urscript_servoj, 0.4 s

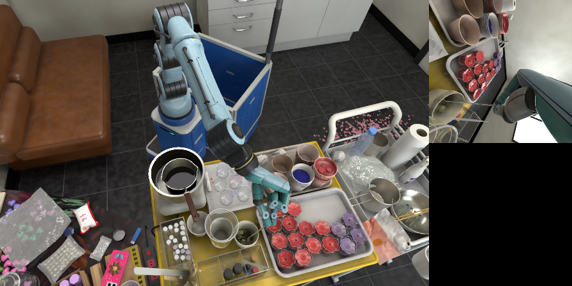R joints -53 17 6 80 44 35 -129, 689 693 1053, 64 46 -62, -67 72 -15, 0, tips 18 47 147, 20 61 149, 7 54 74, -12 51 67, -26 50 61. Camera 978 690 1784, -48 -29 -83, -53 85 0
servoj([-0.9253, 0.2948, 0.1018, 1.3986, 0.7704, 0.6137, -2.2491])
rq_move(255)
set_thumb([0.018, 0.047, 0.147])
set_index([0.020, 0.061, 0.149])
set_middle([0.007, 0.054, 0.074])
set_ring([-0.012, 0.051, 0.067])
set_little([-0.026, 0.050, 0.061])

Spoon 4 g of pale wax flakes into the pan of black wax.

servoj([-0.9671, 0.3130, 0.0874, 1.3895, 0.6112, 0.5870, -2.1497])
set_thumb([0.021, 0.064, 0.141])
set_index([0.022, 0.048, 0.145])
set_middle([0.007, 0.053, 0.075])
set_ring([-0.012, 0.051, 0.066])
